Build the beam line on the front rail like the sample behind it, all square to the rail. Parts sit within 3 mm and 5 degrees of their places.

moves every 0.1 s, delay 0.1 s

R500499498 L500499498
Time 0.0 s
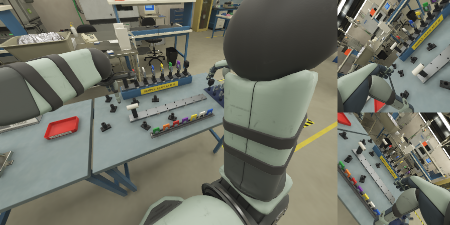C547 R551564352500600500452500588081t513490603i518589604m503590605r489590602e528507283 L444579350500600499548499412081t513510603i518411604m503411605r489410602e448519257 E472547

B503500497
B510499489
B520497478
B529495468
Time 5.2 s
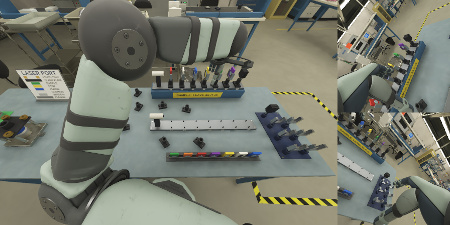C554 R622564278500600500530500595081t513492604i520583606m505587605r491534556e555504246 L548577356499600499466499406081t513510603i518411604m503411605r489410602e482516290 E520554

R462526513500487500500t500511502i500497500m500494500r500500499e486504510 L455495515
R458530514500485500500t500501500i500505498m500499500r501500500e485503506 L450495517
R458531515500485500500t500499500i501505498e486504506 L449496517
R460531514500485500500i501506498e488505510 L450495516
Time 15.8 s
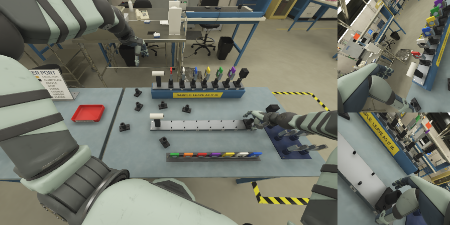C554 R616637336497600502498498600077t512494604i520584605m505584605r491534555e592539270 L469573384500600500466500406081t513510603i518411604m503411605r489410602e432514295 E520554

R462488491500494500500
R452490489500493500500
R448492488500493499500
R449493488500493499500
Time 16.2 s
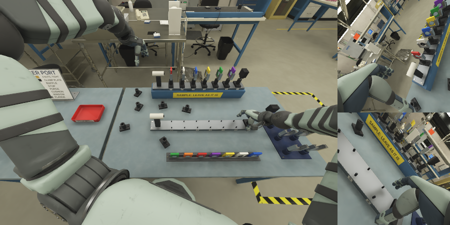C554 R599632332498600502489498599078t512494604i520584605m505585605r491534555e583530270 L469573384500600500466500406081t513510603i518411604m503411605r489410602e432514295 E520554

R448495488500493500500
R449496488500493500500
R449496488500493500500
R449496487500493500500
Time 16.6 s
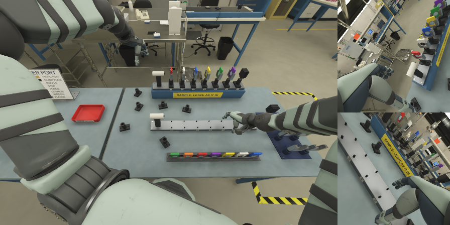C554 R577630328499600502479498598078t512494604i520584605m505585605r491534555e571524270 L469573384500600500466500406081t513510603i518411604m503411605r489410602e433514295 E520554

R448497487500493500500
R449497488499493500500
R450498488499493500500e477494497
R449498487500493500500e488494495
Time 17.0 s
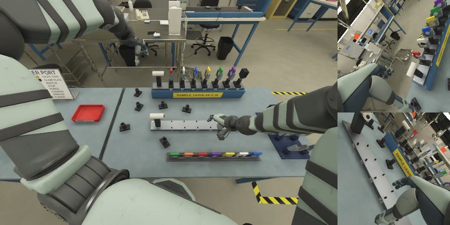C554 R555629323499600501469499595078t512494604i520584605m505585605r491534555e558520269 L469573384500600500466500406081t513510603i518411604m503411605r489410602e433515295 E520554

R450498488500493500500e490495496
R449498487500492500500e493497498
R449498488500492500500e494499500
R449498488500493500500e494501502
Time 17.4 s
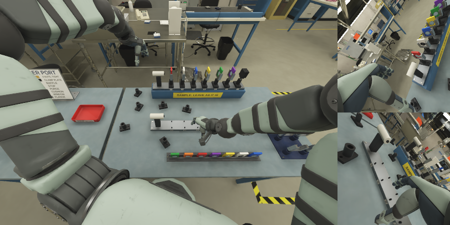C554 R533629317499600501458499591078t512494604i520584605m505585605r491534555e554518267 L469573384500600500466500406081t513510603i518411604m503411605r489410602e433514295 E520554

R449499487500493500500e495505505
R449499487500493500500e491507507
R449500488500493500500e490510509
R453501488500493500500e493514513
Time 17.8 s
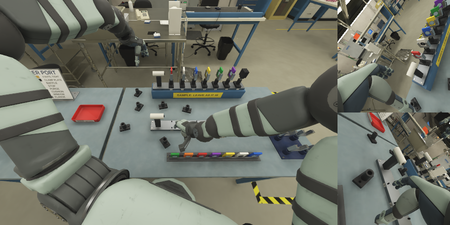C554 R510629313500600500449500586078t512494604i520584605m505585605r491534555e551520270 L469573384500600500466500406081t513510603i518411604m503411605r489410602e433515295 E520554

R462502490500494500500e496515514
R474503493500496500500e497514512
R487503496e498509507
R496501498e499504503
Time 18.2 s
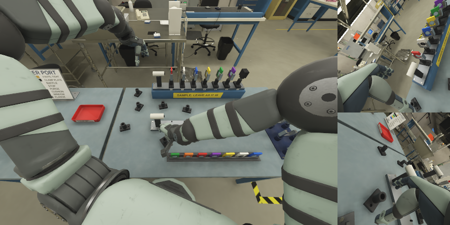C554 R496630309500600500443500582078t512494604i520584605m505585605r491534555e549525274 L469573384500600500466500406081t513510603i518411604m503411605r489410602e433514295 E520554

hold
hold
hold
hold
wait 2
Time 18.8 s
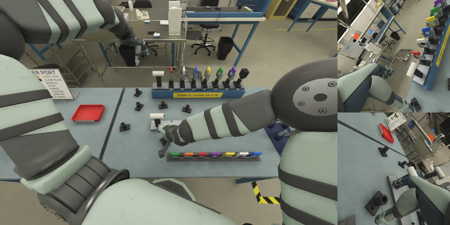C554 R495630309500600500443500582078t512494604i520584605m505585605r491534555e549525274 L469573384500600500466500406081t513510603i518411604m503411605r489410602e433514295 E520554

R502500499
hold
hold
R501501498
R500509497e504511509
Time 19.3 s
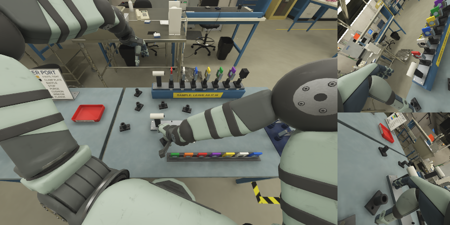C554 R496630309500600500443500582078t512494604i520584605m505585605r491534555e549525274 L469573384500600500466500406081t513510603i518411604m503411605r489410602e433514295 E520554

R500519497t500503500i500499500m500498500e507523517
R501526498t500506500i500495500m500495500e511532522
R501527498e509532520
R501521498i500496500m500496500e505525514
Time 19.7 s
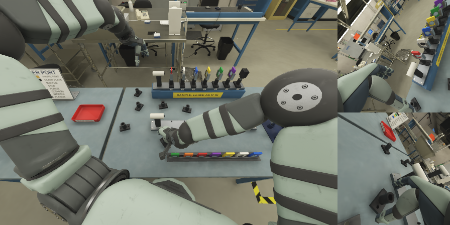C554 R496639309500600500443500582071t513498604i520581606m505581605r491534555e553537282 L469573384500600500466500406081t513510603i518411604m503411605r489410602e433514295 E520554

R500513498t500505501i500499500e503517509
R500507498t500502500e503510505
Rt500505500i500496500m500496500
R501500500m500495500
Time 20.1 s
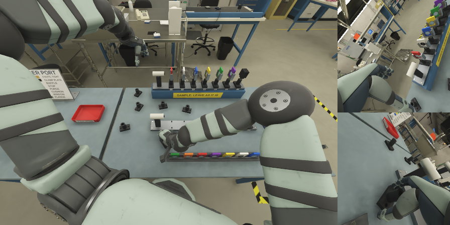C554 R496645309500600500443500582064t513503605i520579606m505579605r491534555e554541285 L469573384500600500466500406081t513510603i518411604m503411605r489410602e433514295 E520554

Ri500496500m500495500
Rt500502500i501500500m500499500
Rt500507500i500498500m500497500r500500499
Rt501511500i500496500m500495500r500500497
Rt501511499i500495500
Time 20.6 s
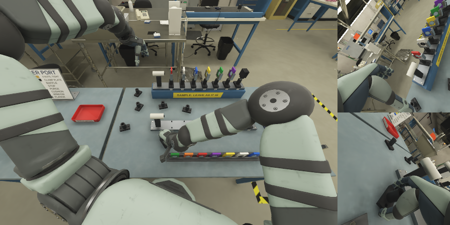C554 R496645309500600500443500582056t513507605i520575606m505575605r491534555e554541284 L469573384500600500466500406081t513510603i518411604m503411605r489410602e433514295 E520554

R501498499t501511499i500494500m500493499
R502492499500501500500t500511499r500500498
R505486501500502500500i499494500r500500498
R518483506500505500500r500500498
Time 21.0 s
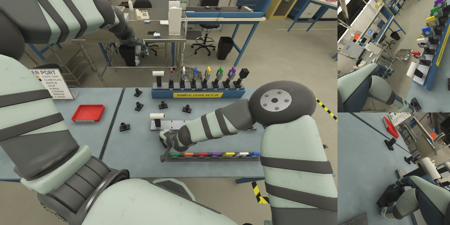C554 R496643309500600500444500583054t513508604i520574605m505574605r491534552e555539283 L469573384500600500466500406081t513510603i518411604m503411605r489410602e433514295 E520554

R531482511500509500500
R542484515500511500500i500494500r500501498
R547487517500512500500
R549490519500512500500
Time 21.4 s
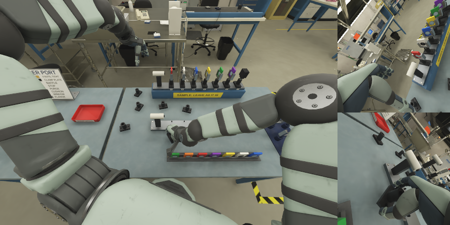C554 R510636315500600500455500590054t513508604i520574605m505574605r491535549e566533279 L469573384500600500466500406081t513510603i518411604m503411605r489410602e433514295 E520554

R548492518500512500500r500501498
R548493518500512500500
R549493519501512499500e529501489
R549493519500512499500
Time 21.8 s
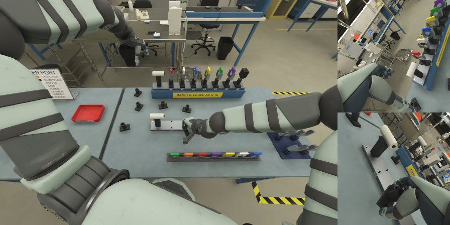C554 R531633323500600500472500596054t513508604i520574605m505574605r491536547e579532273 L469573384500600500466500406081t513510603i518411604m503411605r489410602e433514295 E520554

R549494519500513500500
R548495519500512500500
R546498517500511500500
R538501514501510500500
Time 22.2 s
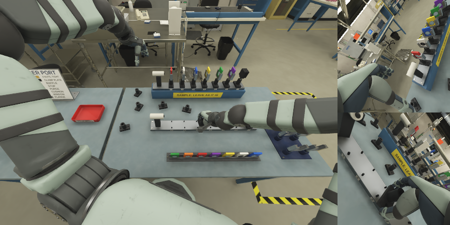C554 R552631332500600500490500599054t513508604i520574605m505574605r491536547e588533269 L469573384500600500466500406081t513510603i518411604m503411605r489410602e432514295 E520554

R527504510501508499500
R513505505
R504505501
R500505499500500500500
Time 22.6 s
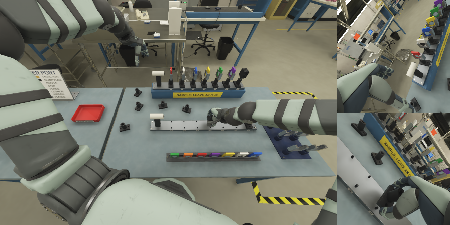C554 R561633336501600500499500600054t513508604i520574605m505574605r491536547e590535269 L469573384500600500466500406081t513510603i518411604m503411605r489410602e432514295 E520554

R499504498
hold
R500500499
R500500499
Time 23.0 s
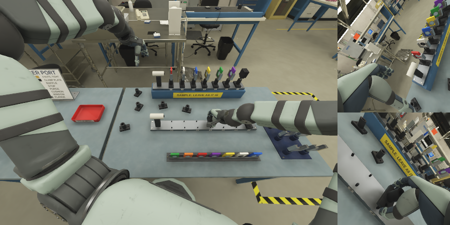C554 R561634336501600500499500600054t513508604i520574605m505574605r491536547e590536270 L469573384500600500466500406081t513510603i518411604m503411605r489410602e432514295 E520554

hold
hold
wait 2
R501504498499500501500
R501510497
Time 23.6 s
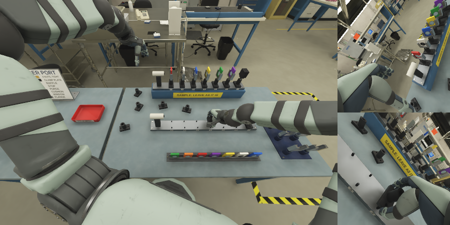C554 R561635336500600500499500600054t513508604i520574605m505574605r491536547e590537270 L469573384500600500466500406081t513510603i518411604m503411605r489410602e433514295 E520554

R501511498499500500500
R501509499
hold
R500501499
